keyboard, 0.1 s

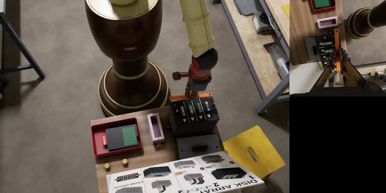R 177 1021 488, -2 100 1, -9 -1 100, 13. Base. Camera 1260, -1 90 43, 100 2 0

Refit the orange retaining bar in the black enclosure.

> d4 f8 s1 q1 x13
